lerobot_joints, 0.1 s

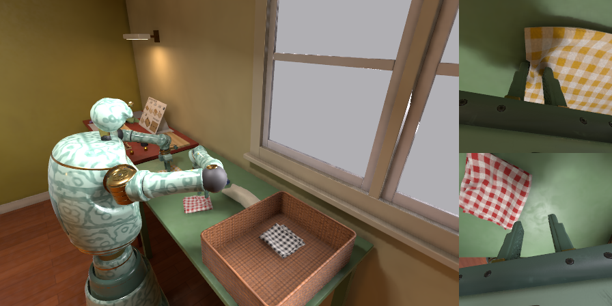R joints 110 44 -104 122 -118 96 33, 425 -169 129, 4 -1 -100, 26 -97 2, 39. L joints 70 65 -74 102 106 -96 -116, 464 361 13, 0 -3 -100, -1 -100 3, 23. Torso joints 284. Base. Camera -65 -1049 819, 54 73 -43, 80 -60 0
{"right_j1.pos": 110.5, "right_j2.pos": 43.8, "right_j3.pos": -104.0, "right_j4.pos": 121.6, "right_j5.pos": -118.4, "right_j6.pos": 96.4, "right_j7.pos": 32.6, "right_grip.pos": 35, "left_j1.pos": 69.8, "left_j2.pos": 65.3, "left_j3.pos": -74.4, "left_j4.pos": 102.2, "left_j5.pos": 106.1, "left_j6.pos": -96.0, "left_j7.pos": -115.7, "left_grip.pos": 21, "t1.pos": 284.3, "forward.pos": 0.0, "left.pos": 0.0, "turn_left.pos": 0.0}

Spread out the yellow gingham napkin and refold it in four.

{"right_j1.pos": 110.5, "right_j2.pos": 43.8, "right_j3.pos": -104.0, "right_j4.pos": 121.5, "right_j5.pos": -118.3, "right_j6.pos": 96.4, "right_j7.pos": 32.6, "right_grip.pos": 35, "left_j1.pos": 69.7, "left_j2.pos": 64.7, "left_j3.pos": -74.7, "left_j4.pos": 102.0, "left_j5.pos": 106.0, "left_j6.pos": -96.1, "left_j7.pos": -115.1, "left_grip.pos": 20, "t1.pos": 284.1, "forward.pos": -0.1, "left.pos": 0.0, "turn_left.pos": 0.0}
